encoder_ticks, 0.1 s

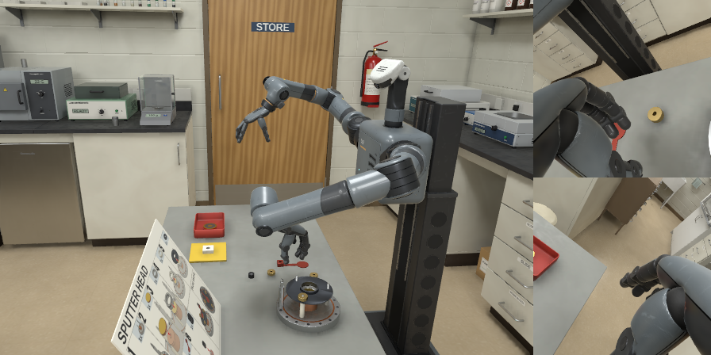R joints 72 101 -50 111 -88 71 -147, 522 -272 290, 0 -1 -100, 100 0 0, 96, tips 17 -13 122, 29 106 123, 6 107 125, -18 107 121. L joints 76 83 -96 87 -50 91 44, 442 306 72, 1 -1 -100, 83 55 0, 37, tips 17 -20 123, 26 -74 124, 6 -74 125, -13 -40 67. Torso joints 558. Base. Camera 636 1342 681, -10 -94 -33, -99 10 2
2868,3195,1476,3306,1042,2856,375,96,17,-13,122,29,106,123,6,107,125,-18,107,121,2918,2990,959,3043,1481,3082,2549,37,17,-20,123,26,-74,124,6,-74,125,-13,-40,67,558,0,0,2048

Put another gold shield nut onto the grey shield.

2868,3194,1475,3305,1041,2856,375,96,17,-13,122,29,106,124,6,107,125,-18,107,121,2905,3056,963,3140,1471,3052,2570,38,17,-20,123,26,-74,124,6,-74,125,-13,-40,66,558,0,0,2048
